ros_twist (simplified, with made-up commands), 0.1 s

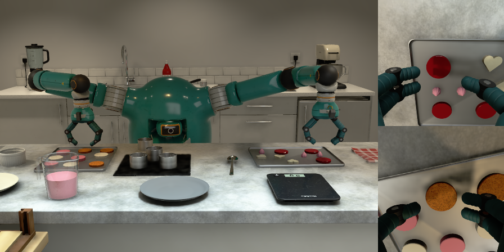R 359 -309 35, 0 0 -100, 12 99 0, 54, tips 0 -36 134, 12 35 135, -12 35 135. L 517 566 73, 1 0 -100, -2 -100 0, 54, tips 0 36 133, 12 -35 134, -12 -35 134. Base. Camera 2003 127 448, -98 -2 -21, -2 100 -1

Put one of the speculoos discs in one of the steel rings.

right_twist: {linear: {x: 0.001, y: 0.001, z: -0.060}, angular: {x: 0.00, y: 0.00, z: 0.00}}
right_gripper: {position: 0.054}
right_thumb: {thumb_x: 0.000, thumb_y: 0.000, thumb_z: 0.000}
right_index: {index_x: 0.000, index_y: 0.000, index_z: 0.000}
right_middle: {middle_x: 0.000, middle_y: 0.000, middle_z: 0.000}
left_twist: {linear: {x: 0.000, y: 0.000, z: 0.000}, angular: {x: 0.00, y: 0.00, z: 0.00}}
left_gripper: {position: 0.054}
left_thumb: {thumb_x: 0.000, thumb_y: 0.000, thumb_z: 0.000}
left_index: {index_x: 0.000, index_y: 0.000, index_z: 0.000}
left_middle: {middle_x: 0.000, middle_y: 0.000, middle_z: 0.000}
cmd_vel: {linear: {x: 0.000, y: 0.000}, angular: {z: 0.00}}
